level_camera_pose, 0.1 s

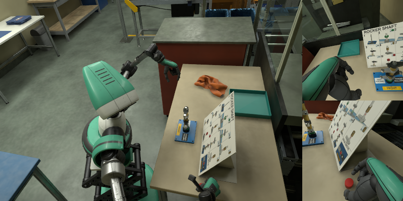R 135 1031 499, -30 86 40, 81 1 59, 28, tips 15 17 124, 15 76 126, 7 43 74, -10 40 66, -21 39 60. L 46 778 1061, 5 94 -34, -99 1 -11, 28, tips 16 -17 124, 15 -76 125, 7 -44 74, -10 -40 66, -21 -39 60. Base. Camera 1922, -8 66 75, 99 12 0
R534758375470586540581501559028t500500500i500500500m500500500r500500500l500500500 L511695515505594466401501489028t500500500i500500500m500500500r500500500l500500500 B500500500

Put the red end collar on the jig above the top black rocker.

R534762376470586541581500559016t500509500i500490500l500500499 Lm500500499r500500499
